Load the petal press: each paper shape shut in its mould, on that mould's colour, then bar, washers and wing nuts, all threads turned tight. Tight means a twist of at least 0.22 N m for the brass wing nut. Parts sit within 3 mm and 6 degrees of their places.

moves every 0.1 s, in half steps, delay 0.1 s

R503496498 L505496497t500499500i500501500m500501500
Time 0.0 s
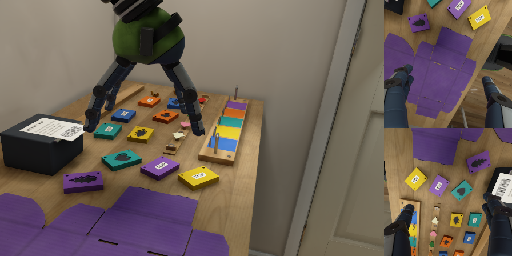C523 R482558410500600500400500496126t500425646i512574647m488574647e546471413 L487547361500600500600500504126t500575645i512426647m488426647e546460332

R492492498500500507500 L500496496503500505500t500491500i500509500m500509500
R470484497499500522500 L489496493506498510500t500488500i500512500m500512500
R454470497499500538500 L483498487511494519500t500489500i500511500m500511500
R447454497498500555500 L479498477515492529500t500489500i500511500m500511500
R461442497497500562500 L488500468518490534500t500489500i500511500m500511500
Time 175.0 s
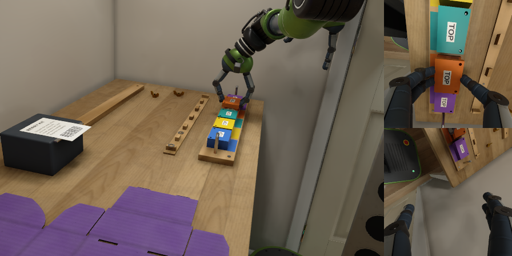C523 R595542522467591524426459554126t500425646i512574647m488574647e668480465 L537579498500600500402500522044t500531644i512469647m488469646e559498412

L499510498
L499512498
L500512500
L500512500
L500510500
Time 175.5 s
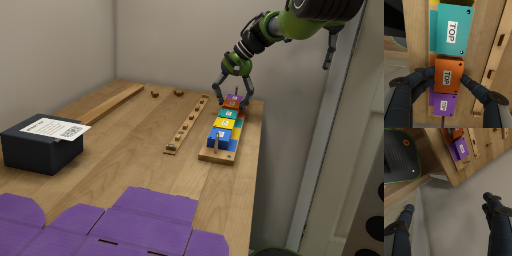C523 R595542522467591524426459554126t500425646i512574647m488574647e668480465 L537582498501600500402501521044t500531644i512469647m488469646e559498412

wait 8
Lt500491499i500508499m500507499
Lt500499500i500501500m500501500
Lt500501500i500499500m500499500
Lt500502500i500497500m500497500
Lt500503500i500496500m500496500
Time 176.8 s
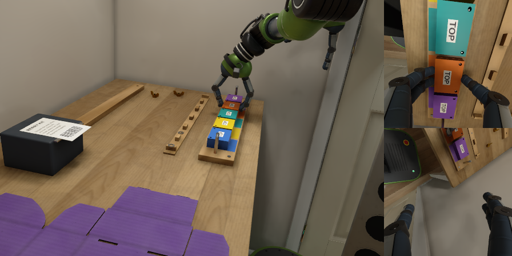C523 R595542522467591524426459554126t500425646i512574647m488574647e668480465 L537583498501600500402501521048t500533645i512468647m488468647e559498412

Lt500505500i500494500m500495500
Li500496500
hold
hold
Lt500501501
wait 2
L499494498
L499482498
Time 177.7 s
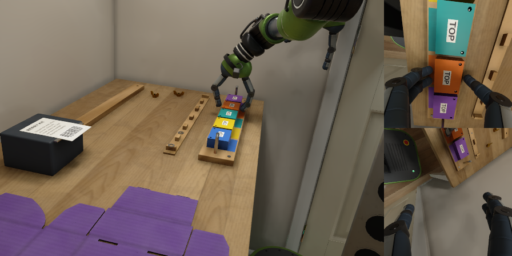C523 R595542522467591524426459554126t500425646i512574647m488574647e668480465 L537583498501600500402501521058t500539646i512463647m488463647e559498412

L485462498t500495500i500505500m500505500
L452436498
L412430497t500495500i500505500m500505500
L374446496500502500500t500496499
L351470496t500498500
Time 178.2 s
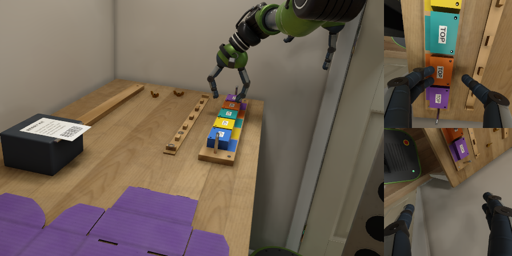C523 R595542522467591524426459554126t500425646i512574647m488574647e668480465 L528573497501600500402501522049t500534646i512467647m488467647e559498411

L339488496499502503500
L335496496
L335498496
L335498496499502503500
L334498494
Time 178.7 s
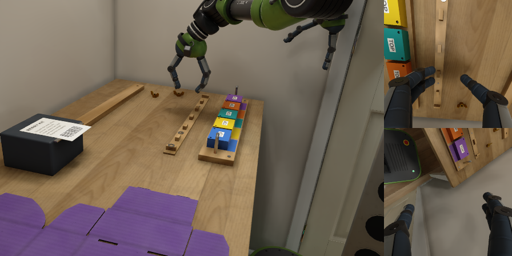C523 R594542522467591524426459554126t500425646i512574647m488574647e668480465 L496571497501600500403501523047t500532646i512468647m488468647e553498420

L334500494
L334498494502502503500
L336498495
L344498495
L365498497
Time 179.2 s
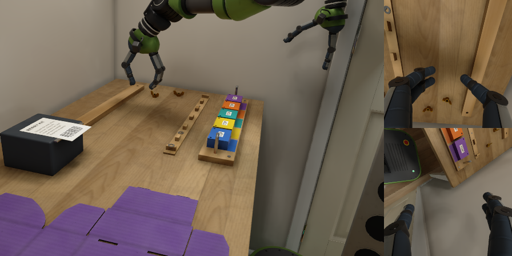C523 R594542522467591524426459554126t500425646i512574647m488574647e668480465 L462571496500600500403500524047t500532646i512468647m488468647e536492433

L397498496
L435496497
L467496496
L487496498
hold
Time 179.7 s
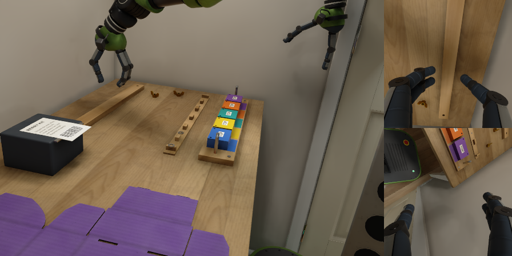C523 R594542522467591524426459554126t500425646i512574647m488574647e668480465 L445571495500600500403500524047t500532646i512468647m488468647e525487438

hold
hold
hold
hold
hold
L504498500
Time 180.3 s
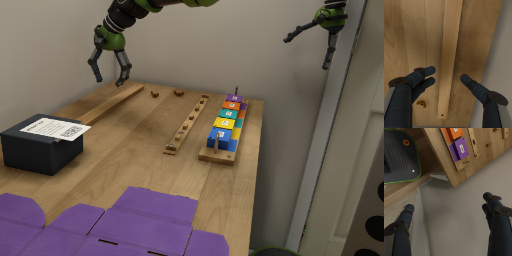C523 R594542522467591524426459554126t500425646i512574647m488574647e668480465 L444571495500600500403500524047t500532646i512468647m488468647e525487439

hold
hold
L502498499
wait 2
R502504499 L501502497
R502516499e500518500 L501514497e498516501
R502534499e500536500 L502532499e498534501
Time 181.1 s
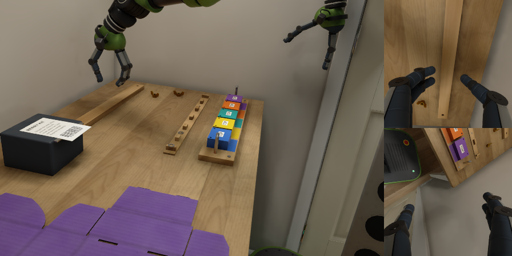C523 R594542522467591524426459554126t500425646i512574647m488574647e668481465 L445571495500600500403500524047t500532646i512468647m488468647e525488439

R502550499e500550500 L502550499e498550501
R502556499e500556500 L502556499e498554501
R502550499e500556500 L500550500e500554500
R502534499e500542500 L500534500e500540500
hold
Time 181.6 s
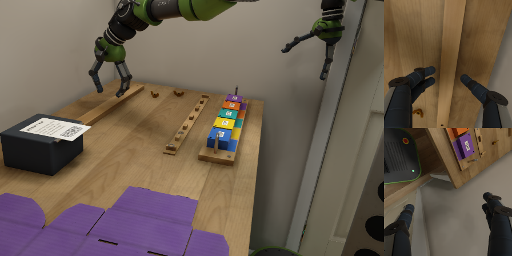C523 R594552522467591524426459554126t500425646i512574647m488574647e668491465 L445581495500600500403500524047t500532646i512468647m488468647e525498439

hold
hold
L503502498
L502512496
L502526496
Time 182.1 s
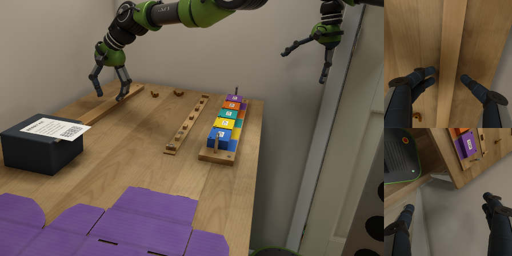C523 R594553522467591524426459554126t500425646i512574647m488574647e668492465 L445583495500600500403500524047t500532646i512468647m488468647e525499439

L502532496
L503532498
L503528498
L502522499
L502514499
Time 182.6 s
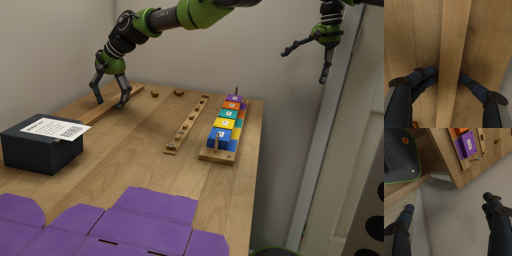C523 R594554522467591524426459554126t500425646i512574647m488574647e668492465 L445589495500600500403500524047t500532646i512468647m488468647e523497440

hold
hold
Lt500495500i500504500m500504500
Li500505500m500505500
Lt500494500m500505500
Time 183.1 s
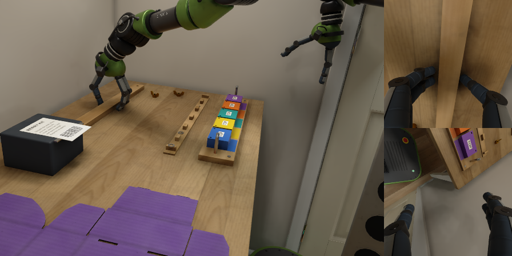C523 R594554522467591524426459554126t500425646i512574647m488574647e668492465 L445590495500600500403500524042t500529646i512470647m488470647e522497441

Lt500494500i500505500m500505500
Lt500499500i500505500m500505500
Li500505500m500505500
Li500505500m500501500
Li500505500
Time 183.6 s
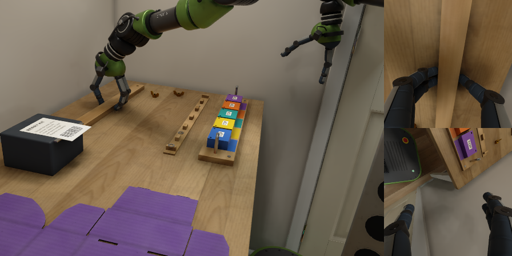C523 R595554522467591524426459554126t500425646i512574647m488574647e668492465 L445590495500600500403499524036t500528646i512475647m488475647e522497441

L501502497t500494498i500503499m500504499
Lt500485495i500509497m500511497
Lt500477492i500516495m500517495
Lt500476491i500518494m500519494
hold
Li500519494
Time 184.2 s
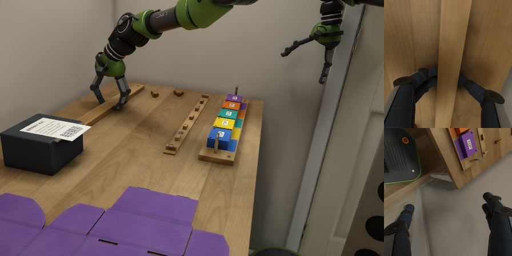C523 R594554522467591524426459554126t500425646i512574647m488574647e668492465 L445590495500600500403500524032t500525645i512476646m488475646e522497441

Lm500520494
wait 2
L501488497
L505470497
L520430495
L546396491
L586392484
L623410476
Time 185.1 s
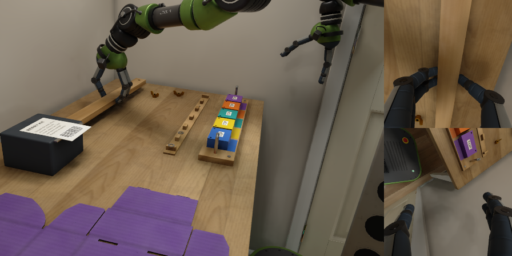C523 R594554523467591524426459554126t500425646i512574647m488574647e668492465 L449579494499600500403499524032t500525645i512476646m488476647e532503434

L649442469
L660466468499498498500
L664484467
L666494466
L669500467
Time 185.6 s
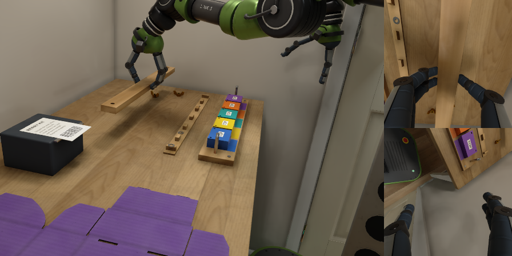C523 R594554522467591524426459554126t500425646i512574647m488574647e668492465 L478569489499600500403499523032t500525645i512476646m488476647e554510417

L668500465500498500500
L668500465
L666500466
L660500468
L649500469
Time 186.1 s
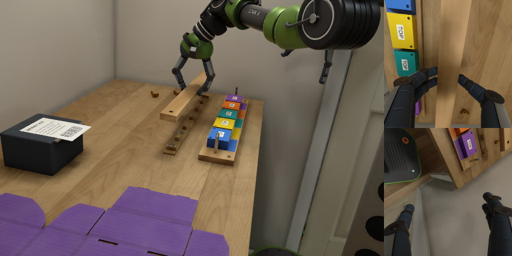C523 R595554522467591524426459554126t500425646i512574647m488574647e668492465 L512569483499600500403499522032t500525645i512476646m488476647e564509397

L618500476
L585502482
L547506493
L523512496t500479492m500520493
L507512500
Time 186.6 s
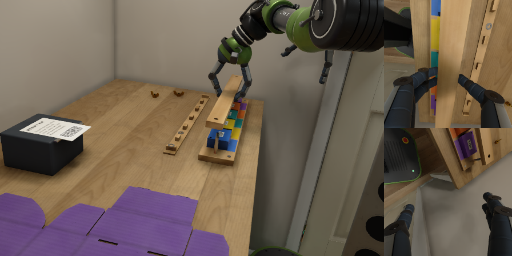C523 R595553522467591524426459554126t500425646i512574647m488574647e668492465 L532569479499600501403499522032t500525645i512476646m488476647e562508389

L503508501499500498500
hold
L500500500
hold
hold
hold
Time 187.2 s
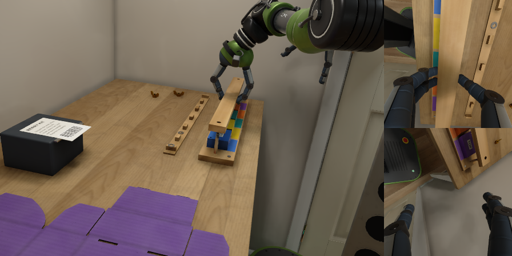C523 R595554522467591524426459554126t500425646i512574647m488574647e668492465 L533571479500600500403500522032t500525645i512476646m488476647e562508390

hold
hold
hold
L500500500
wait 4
L499500498
L499504498503498501500
L501508497
L502510499
L502512499
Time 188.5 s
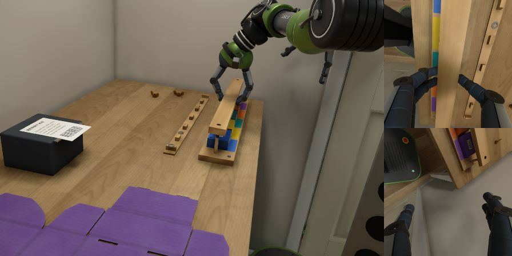C523 R595554522467591524426459554126t500425646i512574647m488574647e668492465 L533572479499600501402499521032t500525645i512476646m488476647e562508389

L500512500
L500512500
L500512500
L500512500
L500512500
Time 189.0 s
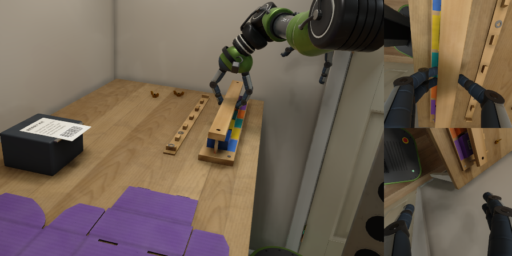C523 R595554522467591524426459554126t500425646i512574647m488574647e668492465 L533575479499600501402499521032t500525645i512476646m488476647e562508390

L500512500
L500512500
L500512500
L502512499
L502512499
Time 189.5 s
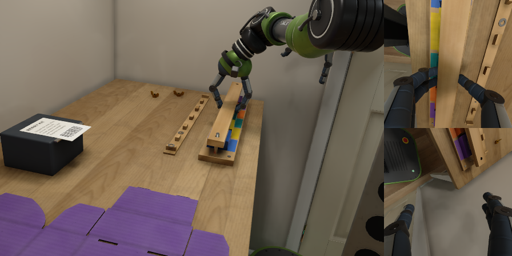C523 R595554522467591524426459554126t500425646i512574647m488574647e668492465 L532578479499600501402499522032t500525645i512476646m488476646e562508390

L502512499
L500498500
hold
hold
hold
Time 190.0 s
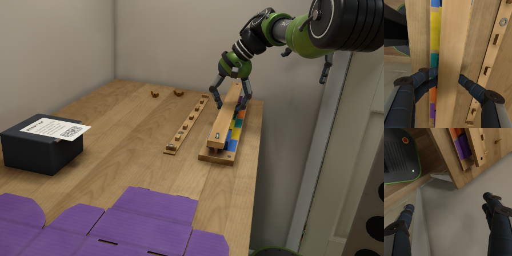C523 R595554522467591524426459554126t500425646i512574647m488574647e668492465 L533578479500600501402499522032t500525645i512476646m488476646e562508390

hold
hold
L499486498
L499474498
L500466500
L500466500
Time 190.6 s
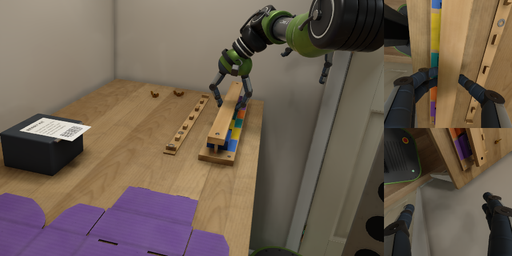C523 R595554522467591524426459554126t500425646i512574647m488574647e668492465 L533575479499600501402499522032t500525645i512476646m488476646e562508390

L500472500
L500478500
L500486500
hold
Lt500479493i500519493
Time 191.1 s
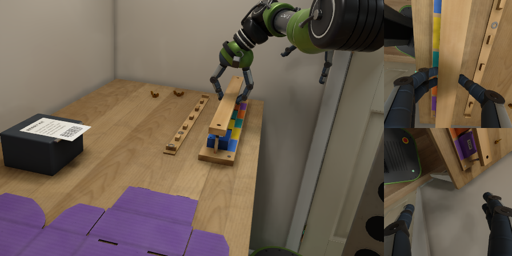C523 R595554522467591524426459554126t500425646i512574647m488574647e668492465 L532571479499600501402499521032t500525645i512476646m488476646e562508389

hold
hold
L500500500498500501500
L500502500
L502506499497500502500
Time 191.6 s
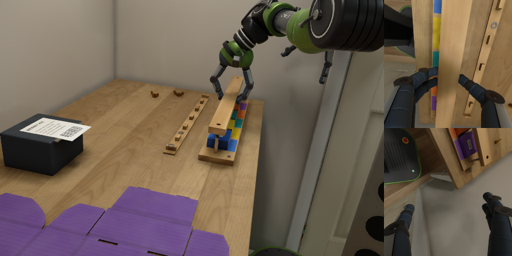C523 R595554522467591524426459554126t500425646i512574647m488574647e668492465 L532571479499600501402499521032t500525645i512476646m488476646e562508390

L502510499
L502512499
L500512500
L500512500
L500512500
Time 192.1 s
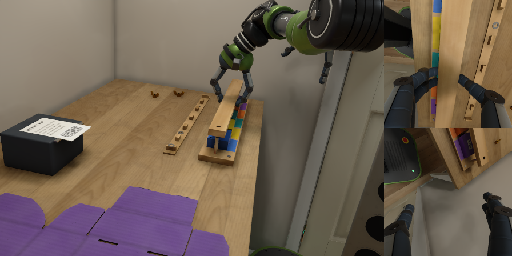C523 R595554522467591524426459554126t500425646i512574647m488574647e668492465 L533574479498600500402499522032t500525645i512476646m488476646e562508390

L502512499
L502512499
L500512500
L500512500
L499512498
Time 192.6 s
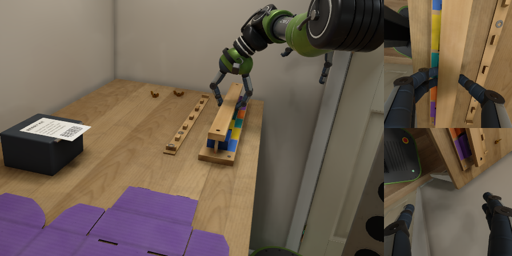C523 R595554522467591524426459554126t500425646i512574647m488574647e668492465 L533576479499600500402499521032t500525645i512476646m488476646e562508391

L499512498
L500512500
L500512500
L500510500
hold
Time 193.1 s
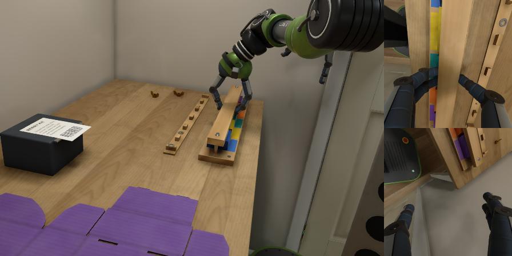C523 R595554522467591524426459554126t500425646i512574647m488574647e668492465 L533579479499600499402499522032t500525645i512476646m488476646e562508391

L500502500
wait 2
L500500500t500489497i500509497m500510497
Lt500499500i500501500m500501500
Lt500501500i500499500m500499500
Lt500503500i500497500m500497500
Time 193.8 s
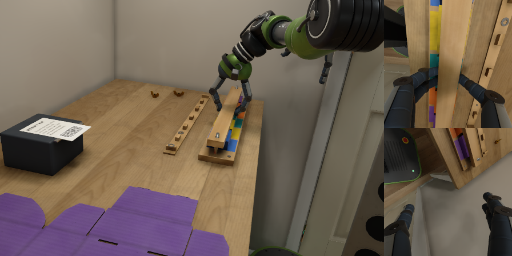C523 R595554522467591524426459554126t500425646i512574647m488574647e668492465 L533580479499600500402499522034t500527645i512475646m488476646e561508391

Lt500503500i500496500m500496500
Lt500506500i500494500m500493500
Lt500504500
Lt500503500i500496500
hold
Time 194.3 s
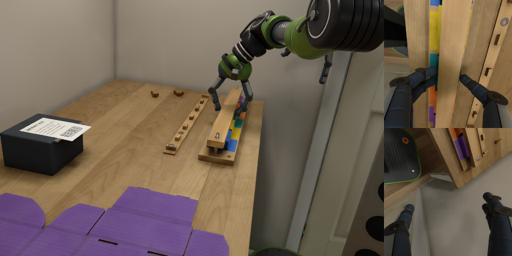C523 R595554522467591524426459554126t500425646i512574647m488574647e668492465 L533580479498600500402499521046t500532645i512469646m488469646e561508391

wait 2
L500498500
L500492500
L500480500
L499472498
L501472497
